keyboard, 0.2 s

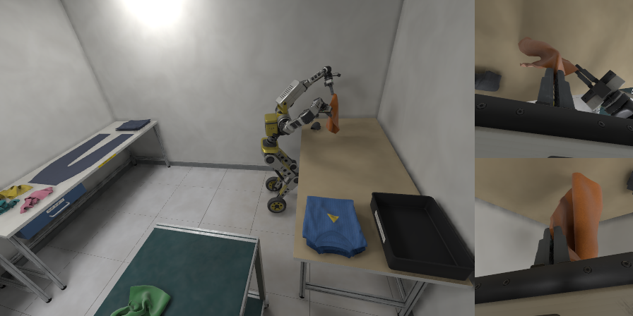R 707 829 1826, 62 74 26, -58 21 78, 3. L 758 681 1954, 19 90 -39, -43 -28 -86, 4. Base. Camera 1913, -7 54 84, 99 13 0

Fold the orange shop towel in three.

R> a11 r10 s12 k3 q3 j4 x2 L> a9 f5 w1 i1 e3 x2
